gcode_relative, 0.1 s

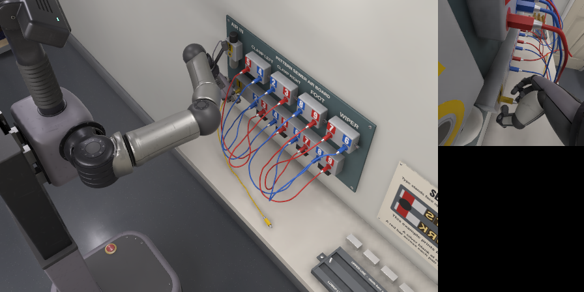R 597 -16 149, 62 14 -77, -20 -92 -33, 17, tips 15 19 91, 14 60 91, 6 37 62, -8 34 57. Base. Camera -103 -914 1269, 36 52 -77, 80 -60 -4

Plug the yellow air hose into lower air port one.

G91 G1 X-17.0 Y-0.9 Z5.6 A-0.3 B0.0 C-0.8 S18.5
M100 (thumb) -1.0 0.9 -1.1
